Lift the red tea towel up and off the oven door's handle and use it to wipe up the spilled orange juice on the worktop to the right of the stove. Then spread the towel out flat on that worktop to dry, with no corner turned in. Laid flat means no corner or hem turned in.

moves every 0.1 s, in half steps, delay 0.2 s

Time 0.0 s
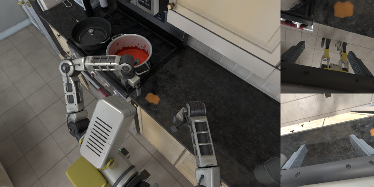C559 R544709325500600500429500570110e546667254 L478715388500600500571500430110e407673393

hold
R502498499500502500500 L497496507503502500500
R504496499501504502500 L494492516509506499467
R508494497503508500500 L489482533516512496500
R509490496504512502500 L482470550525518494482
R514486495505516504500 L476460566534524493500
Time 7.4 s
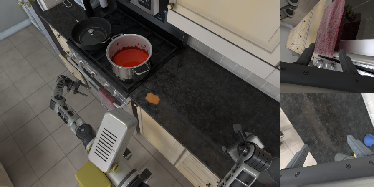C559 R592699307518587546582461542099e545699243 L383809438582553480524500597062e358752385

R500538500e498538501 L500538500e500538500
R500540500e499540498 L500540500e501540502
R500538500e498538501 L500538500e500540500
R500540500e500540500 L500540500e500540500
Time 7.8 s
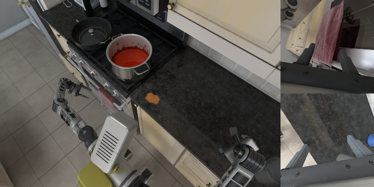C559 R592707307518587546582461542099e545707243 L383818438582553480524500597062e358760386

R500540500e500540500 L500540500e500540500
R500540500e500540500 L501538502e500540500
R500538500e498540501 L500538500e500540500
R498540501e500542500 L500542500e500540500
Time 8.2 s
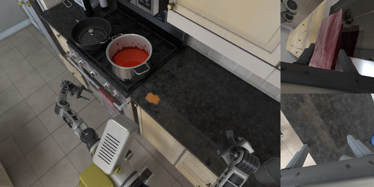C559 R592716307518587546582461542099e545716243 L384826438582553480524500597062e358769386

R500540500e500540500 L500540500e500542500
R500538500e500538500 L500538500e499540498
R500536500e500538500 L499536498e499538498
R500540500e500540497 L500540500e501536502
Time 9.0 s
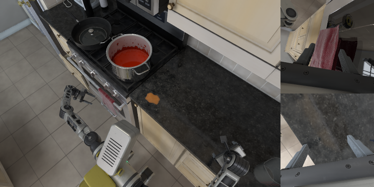C559 R592733307518587546582461542099e545733243 L383843438582553480524500597062e358786385

R500538500e500538500 L500538500e500538500
R500536500e500538500 L500538500e500538500
R500538500e500538500 L500536500e501538502
R500540500e499540498 L500540500e501538502
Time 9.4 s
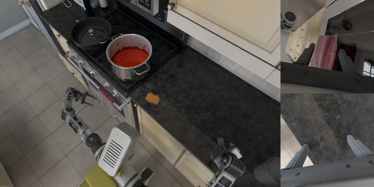C559 R592741307518587546582461542099e545741243 L384852438582553480524500597062e358795385

R500538500e500540500 L500540500e500540500
R500536500e498538501 L500536500e499540498
R500536500e498538501 L500536500e499538498
R500532500e498536504 L500532500e498538497
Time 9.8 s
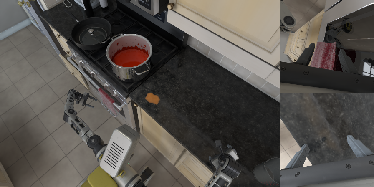C559 R592750307518587546582461542099e545750243 L384860438583553480524500597062e358803385

R500526500e497530510 L500526500e494536495
R500518500e497522507 L500518500e496526495
R500512500e498512501 L500512500e499514498
Re499504498
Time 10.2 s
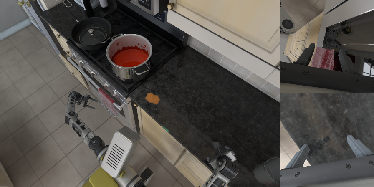C559 R592755307518587546582461542099e545756244 L383866438582553480524500597062e357811384

hold
L500500500
hold
hold
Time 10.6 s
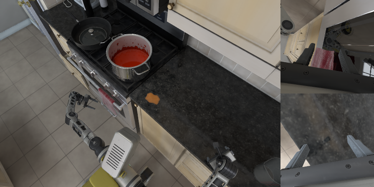C559 R592756307518587546582461542099e544757244 L383867438582553480524500597062e357811384

L512500503499502498500
L525498507498504497500
L543496508497506492500
L557494508496508488500
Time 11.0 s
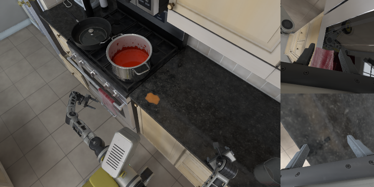C559 R592756307518587546582461542099e544757244 L386866439583552478525500597062e358811386

L568496502494508482500
L571498493492508476500
L568500481491506474500
L562502473492504471500e508512504
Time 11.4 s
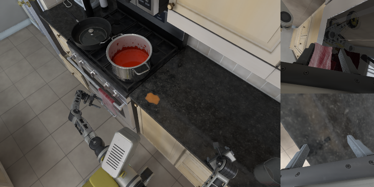C559 R592756307518587546582461542099e544757244 L402865438588537470532501595062e364811392

L552502473492502471500e507514503
L544502476491502477500
L532500482494502485500
L519500489497500490500
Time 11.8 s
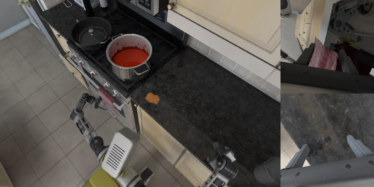C559 R592756307518587546582461542099e544757245 L412866433592519467534500594062e366813393

hold
L502502499
hold
hold
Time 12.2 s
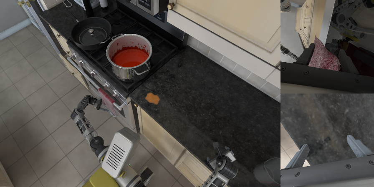C559 R592756307518587546582461542099e544757245 L415866432593514467534500594062e366814393

hold
hold
L500500500500502500460
L500500500500502500460
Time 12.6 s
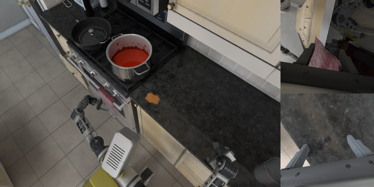C559 R592756307518587546582461542099e544757245 L415866432593514467534500594062e366814393

L500500500500500500460
L500500500500500500478
hold
hold
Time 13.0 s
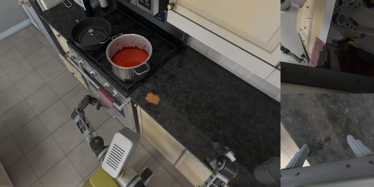C559 R592756307518587546582461542099e544757245 L415866432593514466534500594002e367814393

hold
hold
hold
hold
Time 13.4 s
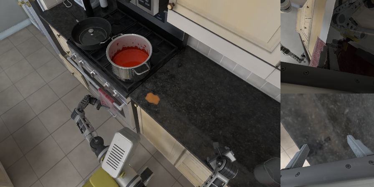C559 R592756307518587546582461542099e544757245 L415866432593514466534500594002e367814393

hold
L494494495496500501500
L487488485492504503500
L477478475486508505500
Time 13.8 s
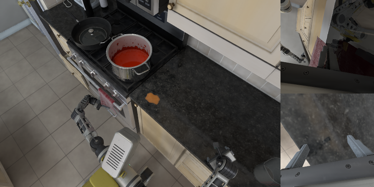C559 R592756307518587546582461542099e544757245 L414865431593514466534501594002e366814393

L468470466479510508500
L465462461471510508500
L468456462469508508500e469486471
L475450472467504509500e470482472
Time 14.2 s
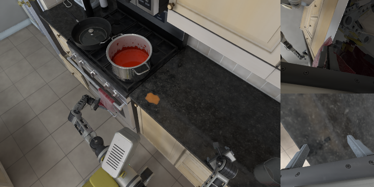C559 R592756307518587546582461542099e544757245 L407858423589513457540520589002e360812388

L484448482465500510500
L490450490464498509500
L494448495466496507500
L496448495464494509500
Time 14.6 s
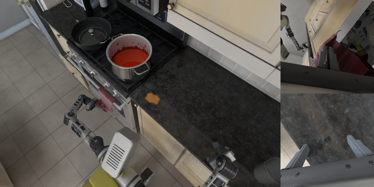C559 R592756307518587546582461542099e545757244 L404847420589507454538545581002e354809382

L496448495464492509500
L496448498464492509500
L496450498465494510500
L498454497469494508500
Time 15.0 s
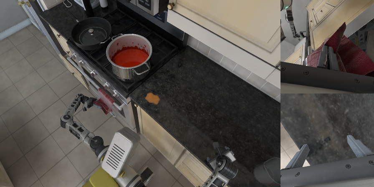C559 R592756307518587546582461542099e545757244 L403835419591502458530567568002e350807376

L498462497473494507500
L497472500481496504500
L497482500488498501500
L499492498494500502500
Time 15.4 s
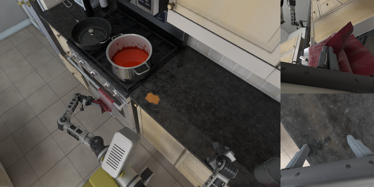C559 R592756307518587546582461542099e545757244 L402827418592499461524579556002e348805372

hold
hold
hold
hold
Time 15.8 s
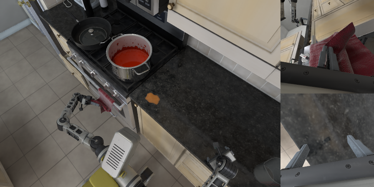C559 R592756307518587546582461542099e545757244 L402827418592499461524580554002e347804371

hold
R500496500 L500496500
R500488500e500490500 L500488500e500486500
R500480500e502480499 L500480500e501476502
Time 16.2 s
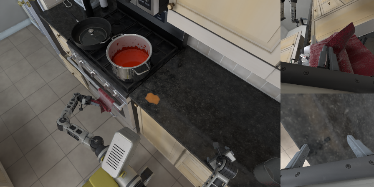C559 R592755307518587546582461542099e544757244 L402826418592499461524580555002e347804371

R500474500e500474497 L500474500e501472502
R501468502e499468498 L500470500e500468500
R500462500e499462498 L500462500e500460500
R500456500e498458501 L500456500e500456500
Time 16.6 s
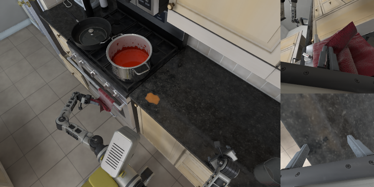C559 R592749307518587546582461542099e544751244 L402820418592499461524580554002e347798371

R500450500e497454507 L500450500e499456498
R498446501e497452510 L500446500e498456497
R500450500e497454507 L500450500e499456498
R500458500e500458500 L500458500e500458500
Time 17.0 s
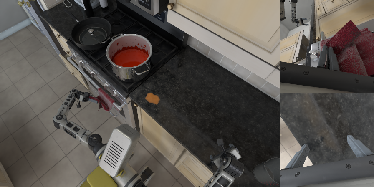C559 R592739307518587546582461542099e544741246 L402810418592499461524580554002e347788371

R500460500e500460497 L500460500e500458500
R500460500e500460497 L500460500e500458500
R500458500e500460500 L500458500e500458500
R501460502e500460497 L500460500e500460500
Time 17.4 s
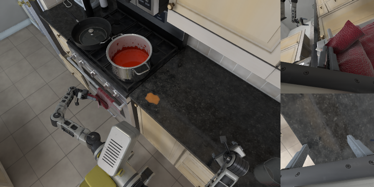C559 R592729307518587546582461542099e544731246 L402800418592499461524580555002e347779371

R501460502e500458497 L500460500e500458500
R502458499e500458497 L500458500e500456500
R500454500e500456500 L500456500e500454500
R500454500e498456501 L500454500e500454500
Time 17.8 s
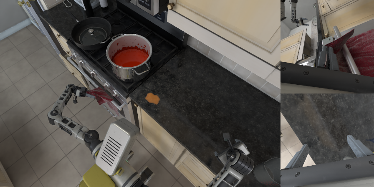C559 R592720307518587546582461542099e544722246 L402791418592499461524580554002e347770371

R500454500e498456501 L500454500e500456500
R500458500e500458497 L500458500e500458500
R500458500e500458497 L500458500e500456500
R500456500e499456498 L500456500e500456500
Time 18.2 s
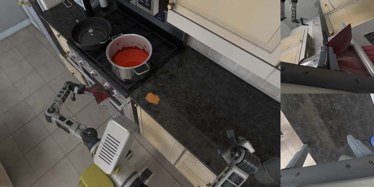C559 R592710307518587546582461542099e544712246 L402781418592499461524580554002e347760371

R500454500e498456501 L500454500e500456500
R500456500e498456501 L500456500e500456500
R500460500e500460497 L500460500e500458500
R500460500e500460497 L500460500e500458500
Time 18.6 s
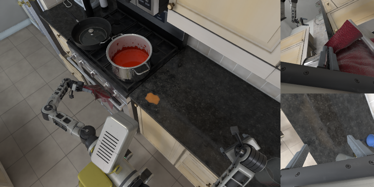C559 R592700307518587546582461542099e544702246 L402771418592499461524580554002e347750371

R500458500e499460498 L500458500e500458500
R500458500e499458498 L500458500e500458500
R500456500e500458500 L500456500e500456500
R500456500e500458500 L500456500e500456500
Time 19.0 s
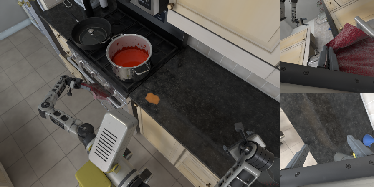C559 R592691307518587546582461542099e544693246 L402762418592499461524580554002e347741371

R500458500e499458498 L500458500e500456500
R500458500e499458498 L500458500e500458500
R500458500e500458500 L500456500e500458500
R500458500e500458500 L500458500e500458500
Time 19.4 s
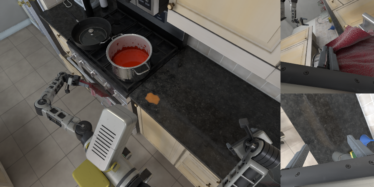C559 R592681307518587546582461542099e544683246 L402752418592499461524580555002e347731371

R500458500e499458498 L500460500e500458500
R500462500e501460494 L500462500e501458502
R500470500e503464488 L500468500e502458503
R500476500e503472490 L500476500e501466502
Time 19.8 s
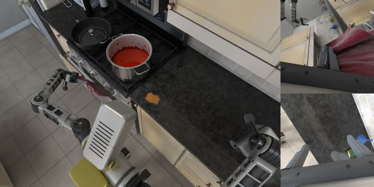C559 R592672307518587546582461542099e544674245 L402743418592499461524580555002e347722371

R500482500e500482497 L500484500e500480500
R500490500e500490500 L500490500e500492500
hold
hold
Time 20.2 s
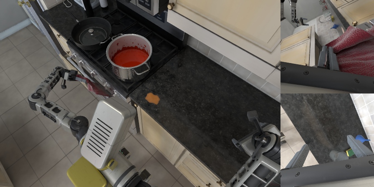C559 R592669307518587546582461542099e545669244 L402740418592499461524580554002e347717372

R500498500
hold
hold
hold
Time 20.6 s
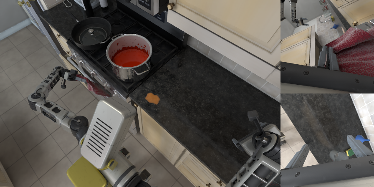C559 R592669307518587546582461542099e545669244 L402739418592499461524580554002e347717372

hold
hold
hold
hold
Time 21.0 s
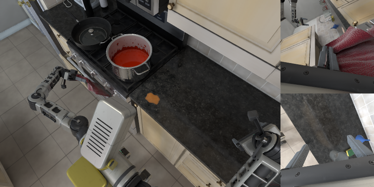C559 R592669307518587546582461542099e545669244 L402739418592499461524580555002e347717371

hold
hold
hold
hold
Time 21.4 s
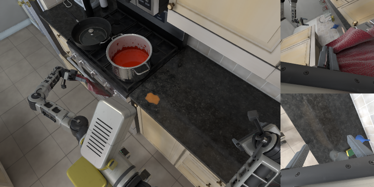C559 R592668307518587546582461542099e545669244 L402739418592499461524580555002e347717371

hold
R500502500 L500500500497500500500
R498504501501502502500 L501498502496500501500
R498506501 L502498503492500503500
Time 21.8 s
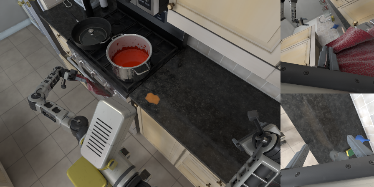C559 R592669307518587546582461542099e545669244 L402739418592499461524581554002e347717372

R497508502503502500500 L502496503491502504500
R495512504503504500500 L504496502489502505500
R494514502502504503500 L505496504486502508500
R495518504502504503500 L506494505481502508500
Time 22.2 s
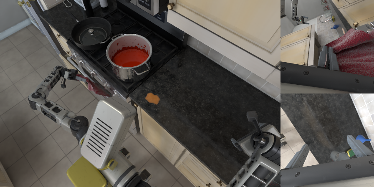C559 R591671308518586547583461540099e545671241 L403739419592499460522585548002e348716372

R494520505504506502500 L506494505479502508500
R492524506505506504500e513524481 L505494506477504509500
R489526505505506506500e514526482 L506490508475504510500
R490530507505508506500 L510486507472504513500
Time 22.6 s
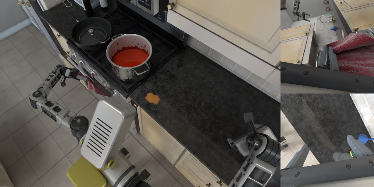C559 R590675309518585549586462535099e547674237 L404737420591498459517592534002e349716374

R489532508505510504500 L510482507469504515500
R487534507506510505500 L510478507466504515500
R489534508506508505500e514532482 L512472506466504515500
R490532507506508505500 L514466505469506515500
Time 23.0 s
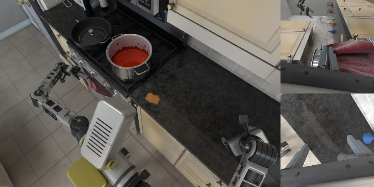C559 R587682310518584551589464527099e549679232 L406734422590498456507599511002e351716377

R490534507505510506500 L512460503469506515500
R487534507505510506500 L514454502466504515500
R487534507506508505500 L514448502466504515500
R489534508506508505500 L516442501467504516500
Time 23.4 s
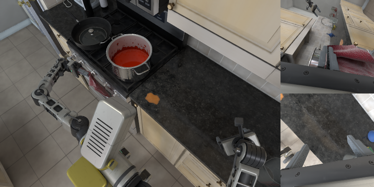C559 R585690312518583553592467519099e551685228 L409725423588497453496599487002e352715378

R489534508505508506500 L516438498467506516500
R489534508505508506500 L516432498467506516500
R489534508506510505500e508528487 L516426498467506516500
R487534507506510505500 L518424497467504516500
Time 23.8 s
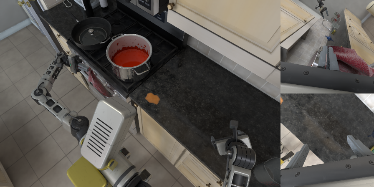C559 R582698314518581556595471511099e552690225 L413709423586497450481590461002e352715379

R489534505506508505500 L519424496467504516500
R489532508506508505500 L521426492468506518500
R489534508505510506500 L525428490468506518500
R489532508505510506500 L528432485470506517500
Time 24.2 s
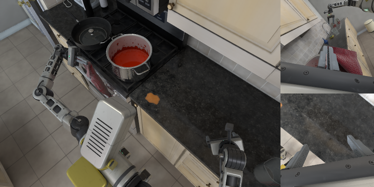C559 R579706316519579559597475503099e553696222 L418693421585496447468575443002e355715382

R489530508506508505500 L532436477474506516500
R486532508504508505500 L537442469476506515500
R484530509504510505500 L540446464477506516500
R482528513502510506500 L544452458477506516500
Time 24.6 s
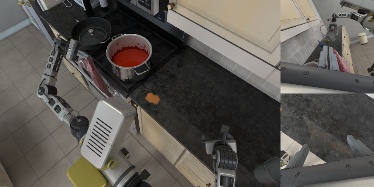C559 R576713317520578560598479495099e553699220 L425679415583496444457559432002e358716386

R482526513502508506500 L548456453482506516500
R481524514501508504500 L553460447484506516500
R481524514498508504500 L558462441484508516500
R479522515498508504500 L562468436486508515500
